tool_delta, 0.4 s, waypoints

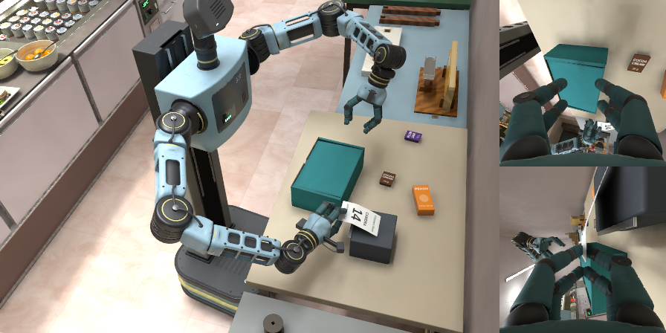R 142 1022 853, 63 15 76, -10 99 -11, 0, tips 19 -5 131, 19 6 131, -19 7 130, -19 -4 130. L 241 952 1136, -37 91 -19, 86 26 -45, 38, tips 19 24 131, 19 -29 131, -19 -32 131, -19 31 131. Base. Camera 1937, -7 70 72, 100 10 0

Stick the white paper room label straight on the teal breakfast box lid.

R435448546506511513500t500511495i500483491m500486493r500514492 L500500500500500500487t500494500i500508500m500508500r500492500
